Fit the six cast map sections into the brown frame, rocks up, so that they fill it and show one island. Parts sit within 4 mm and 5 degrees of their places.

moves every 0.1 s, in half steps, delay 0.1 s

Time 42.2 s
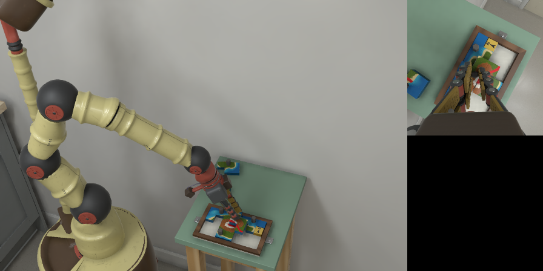C539 R511803523539592507514501401013e398681518

R498510498
R498510498
R498510500
R498510500
R498506500
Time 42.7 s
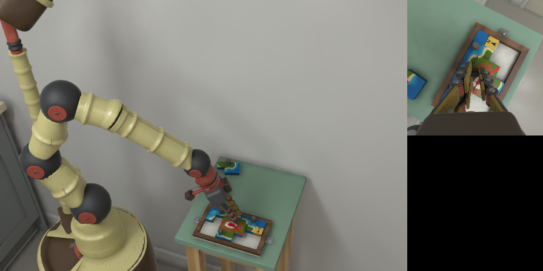C539 R511806524539592507514501401013e400682518

R498502498
R498500498
hold
hold
R498498498500500500517
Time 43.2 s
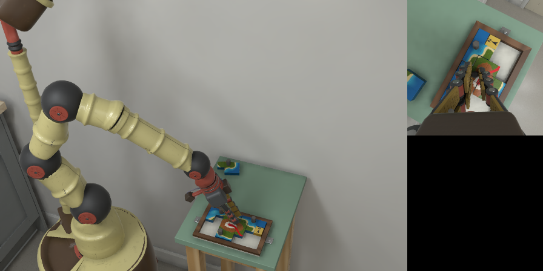C539 R511807524539592507514501401013e400682518

hold
hold
hold
hold
hold
hold
